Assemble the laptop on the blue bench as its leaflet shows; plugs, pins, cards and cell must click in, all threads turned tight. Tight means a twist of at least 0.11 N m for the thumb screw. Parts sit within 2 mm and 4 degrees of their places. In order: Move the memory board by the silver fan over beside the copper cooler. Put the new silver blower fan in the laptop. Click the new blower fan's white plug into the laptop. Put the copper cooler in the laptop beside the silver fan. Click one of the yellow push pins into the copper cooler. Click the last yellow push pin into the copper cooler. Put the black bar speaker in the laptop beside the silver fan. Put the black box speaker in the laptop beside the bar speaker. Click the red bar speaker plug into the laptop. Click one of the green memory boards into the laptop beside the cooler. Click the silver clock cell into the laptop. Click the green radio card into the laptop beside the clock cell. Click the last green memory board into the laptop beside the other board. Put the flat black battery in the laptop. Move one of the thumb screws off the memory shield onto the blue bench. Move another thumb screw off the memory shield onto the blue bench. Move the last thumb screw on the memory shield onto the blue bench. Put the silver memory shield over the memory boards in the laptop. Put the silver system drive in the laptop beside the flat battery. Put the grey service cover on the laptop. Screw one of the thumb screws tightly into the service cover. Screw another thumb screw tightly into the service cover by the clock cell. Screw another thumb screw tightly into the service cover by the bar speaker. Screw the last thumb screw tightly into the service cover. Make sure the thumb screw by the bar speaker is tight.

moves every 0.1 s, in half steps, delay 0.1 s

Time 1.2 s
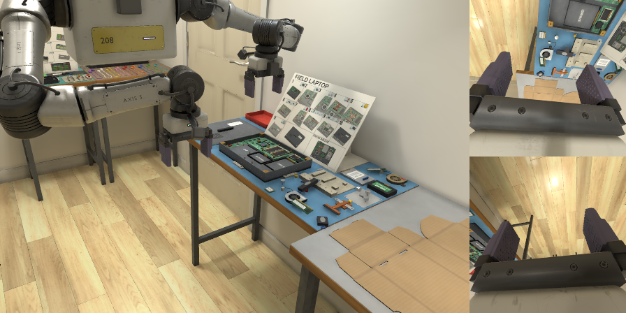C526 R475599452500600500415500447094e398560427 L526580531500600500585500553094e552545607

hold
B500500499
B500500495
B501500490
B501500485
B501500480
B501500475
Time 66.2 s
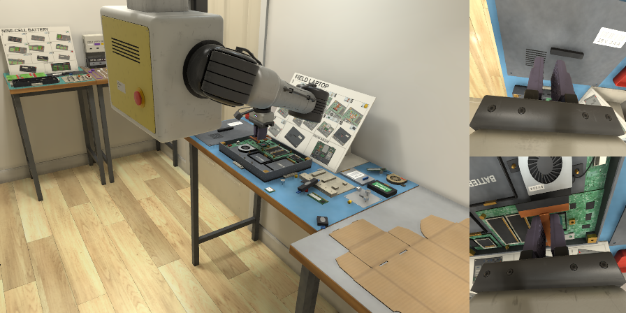C526 R531642588500600500445500584011e557581512 L482627636500600500583500555015e404557627

R502512499
hold
hold
R500504500
R500510500
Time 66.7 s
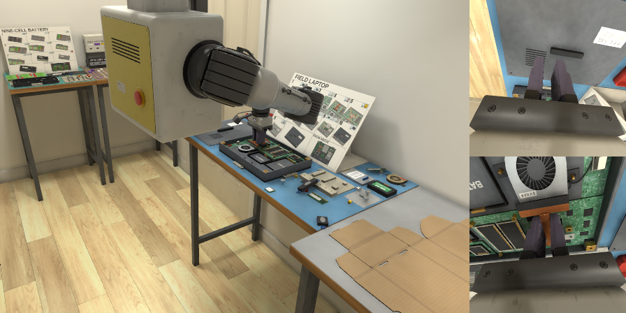C526 R530646588500600500445500583011e555582512 L482627636500600500583500555015e404557627

R500512500
R501510502
R500510500
R500510500
hold
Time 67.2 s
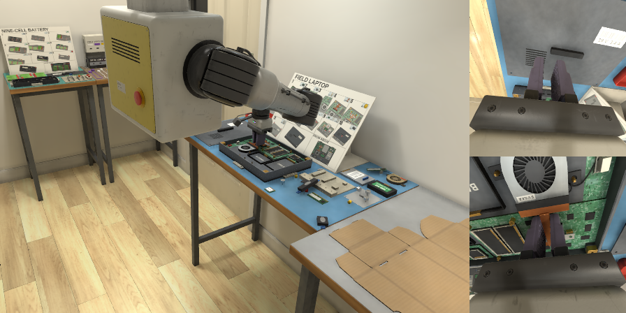C526 R530648589500600500445500583011e554584512 L482627636500600500583500555015e404557627

hold
R500502500500500500510
R500502500500500500508
hold
hold
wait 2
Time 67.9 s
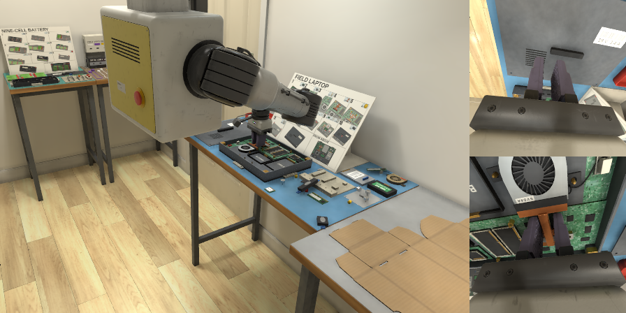C526 R530649589500600500445500583019e554584513 L482627636500600500583500555015e404557627

R501500497
R501484497
R502466499
R501460502
R501466502
R500480500
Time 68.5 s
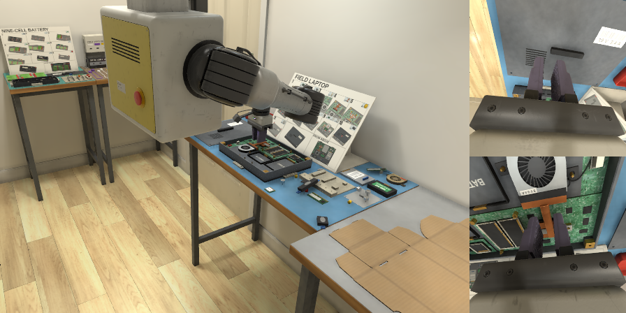C526 R531643589500600500445500583019e556582512 L482627636500600500583500555015e404557627

hold
hold
R500500500
R502500495500500500495
R517500475
R537500449500498500500e550496457
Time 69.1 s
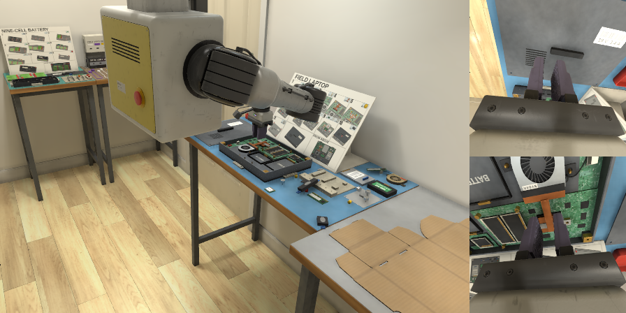C526 R531641588500600500445500583019e557580512 L482627636500600500583500555015e404557627

R556500420e571496430
R566500406498498501500e575498414
R570500399498498501500e574496404
R570500399e568492399
R571500396500498500500e560490396
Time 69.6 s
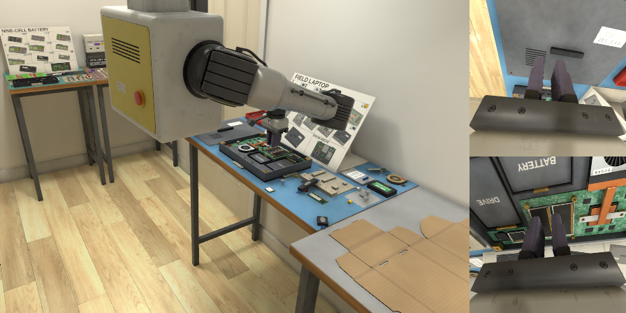C526 R545641568500600500444500583014e574580493 L482627636500600500583500555015e404557627

R573502395e553488392
R572502398498496501500
R572500398
R570500399
R572500398500498500500
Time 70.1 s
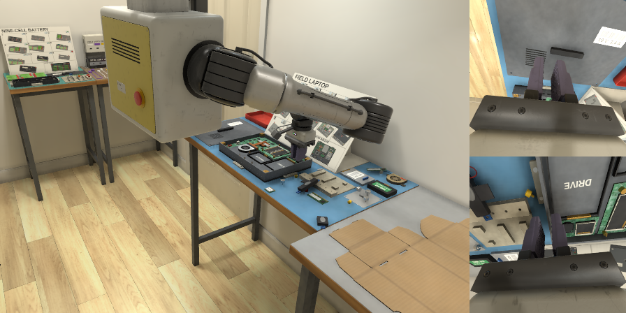C526 R564641541500600500442500581014e587576464 L482627636500600500583500555015e404557627

R572500398
R572500398500498500500
R570502399
R570502399498498501500
R566502404e492472412
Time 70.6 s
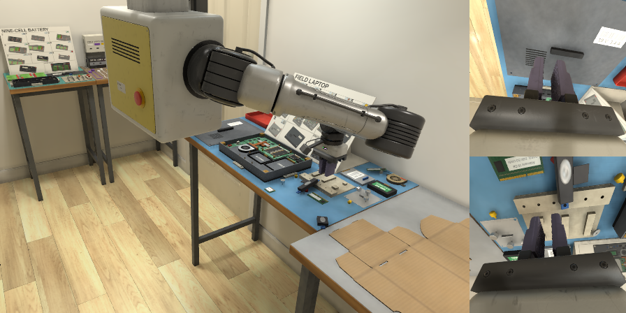C526 R583641513500600500440500580014e591571435 L482627636500600500583500555015e404557627

R561504415500498500500
R541520443
R521534469
R507526489
hold
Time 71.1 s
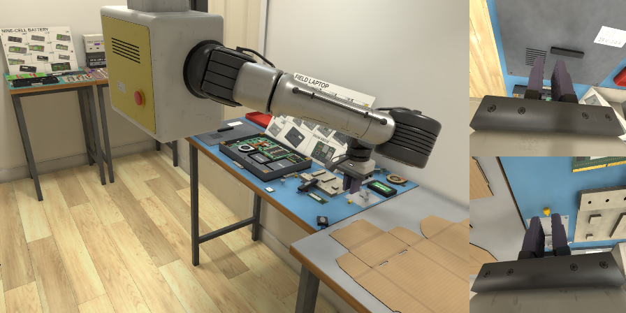C526 R596645495500600500439500579014e588568419 L482627636500600500583500555015e404557627

R500500500
hold
R501500504
R513506512
R526512520
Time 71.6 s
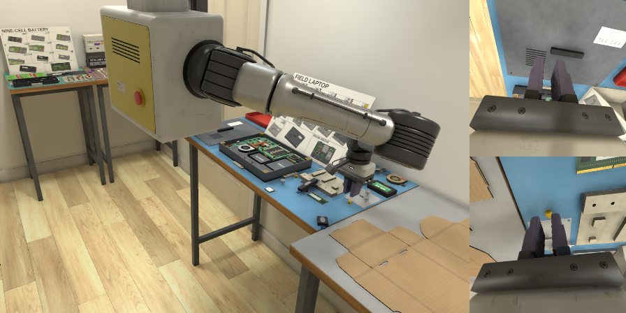C526 R596646494500600500439500579014e588569419 L482627636500600500583500555015e404557627

R526520520
R519524517
R509528507
R503526503
R502522499
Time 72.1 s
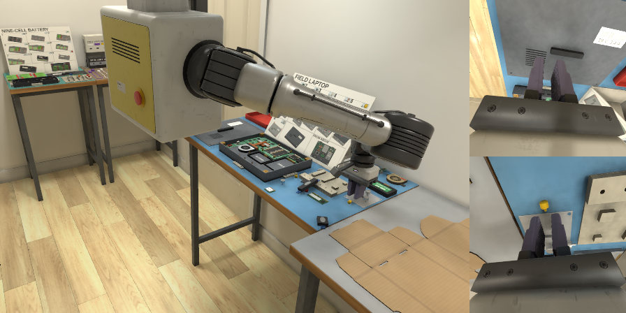C526 R601651499500600500439500579014e589572425 L482627636500600500583500555015e404557627

R500516500
R500508500
hold
R500500500
R500500500500502500486
hold
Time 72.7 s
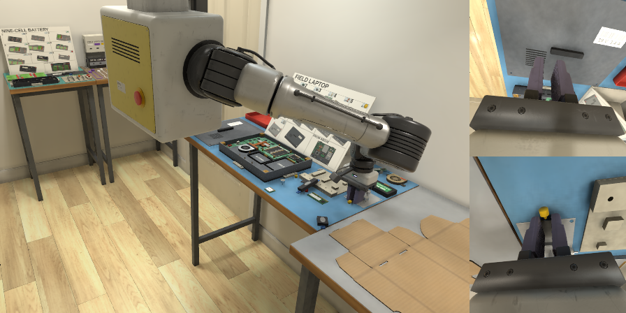C526 R602655499500600500439500579014e588574426 L482627636500600500583500555015e404557627

R500500500500500500500
hold
hold
hold
hold
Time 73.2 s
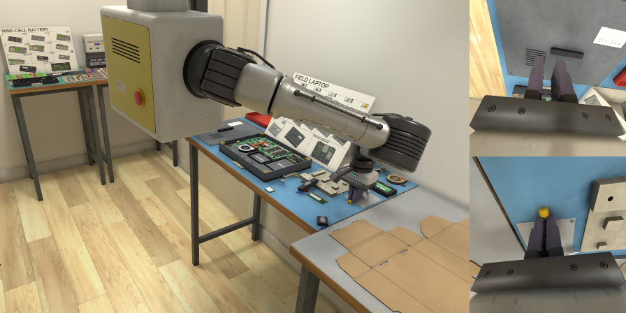C526 R602655499500600500440500580002e588574426 L482627636500600500583500555015e404557627

hold
R492476507499506504500
R479454518499516509500 L502496499
R455454540497536520500e509488524 L506478494498496501500
R429470562494554532500 L515462482497490503508
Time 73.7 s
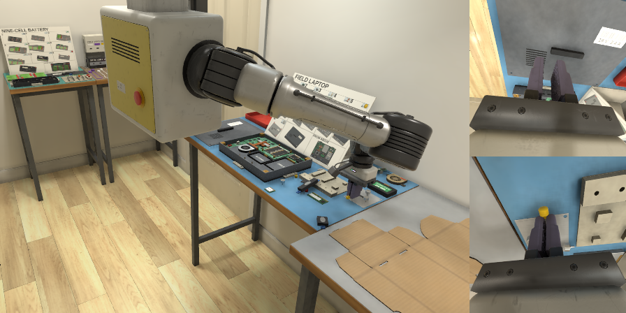C526 R600650500497600500444499583002e589572426 L482627636500600500583500555015e404557627

R415478577494564536500 L534466458492476507500
R411480578494568538500 L557482429487462511500
R412478576494568538500 L571494409483454512500
R414478575494568538500e494524538 L576498405482450515500e588514509
R414478580501568538500e494524530 L573498406482448515500e591514504
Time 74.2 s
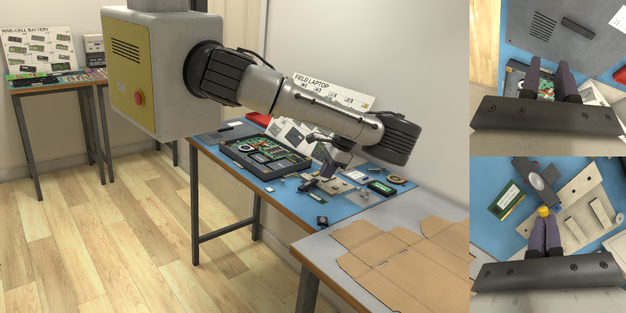C526 R578643519467594505500494600002e589577438 L493621622494599490566511574023e415559629

R413478584506568536500e490530519 L575498407483448512500e587516501
R418478585518568532500e487536505 L576498405480450509500
R418478585525568529500e483538500 L578498404479450506500
R423478583528568526500 L577498407478450504500
R425478582530568523500 L574498410479452501500
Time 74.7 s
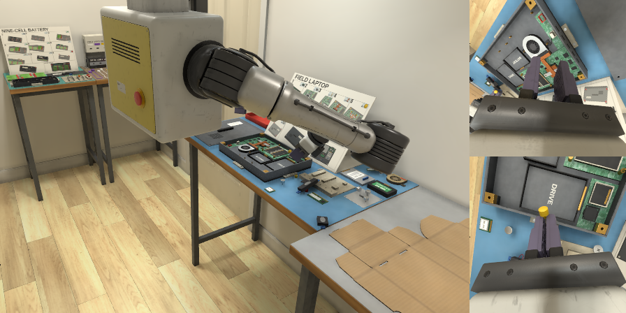C526 R556637541452578540559495580002e586585443 L513620596493595470524531592023e438563629

R428476579529564522500 L570496416479454501500
R431476574529558522500e441600513 L565498421481458500500
R442478563526552518500e419616512 L557498435485464499500
R454484550521544516500 L545498448487470498500
R475488530514528510500 L527498469491480499500
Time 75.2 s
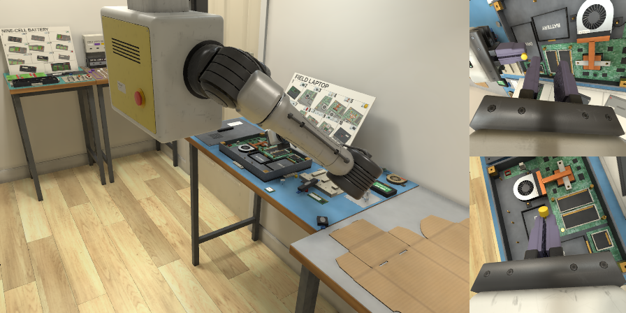C526 R537631561472556578593498536002e574605447 L532619575507588454487547587023e452570625

R492496513 L512500487
R503498503502504499500
R502500499 L503500501
hold
hold
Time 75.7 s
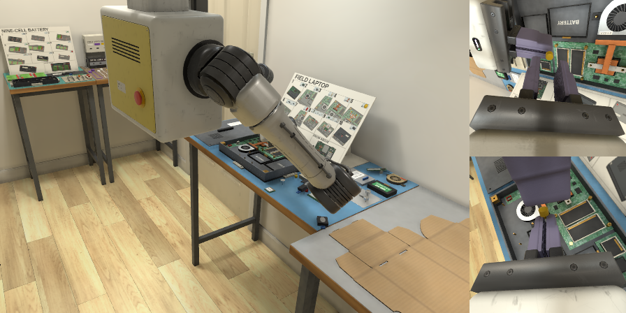C526 R534630565480550584597500523002e566614448 L535619570512587451480550584023e454571624

hold
L502510495
L502520489
L502520489
L501514491
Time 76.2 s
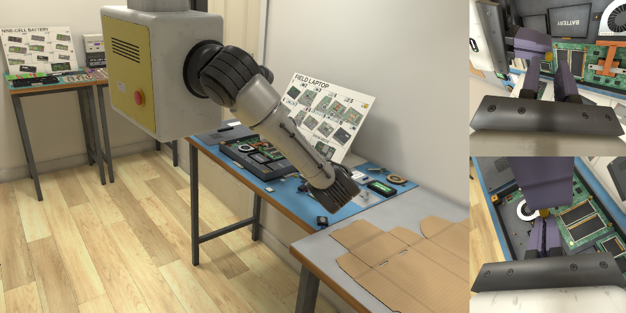C526 R534630565480550584597500523002e566614448 L536621570512587451480550584023e455573623

R501500502 L502510495
L502510495
hold
L499502498
L498500501500500500477
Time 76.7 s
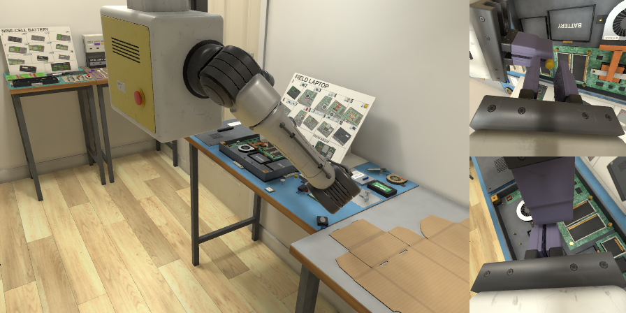C526 R534630565480550584597500523002e566614448 L536624568512587451480550584023e456574622

hold
L500500500
hold
hold
hold
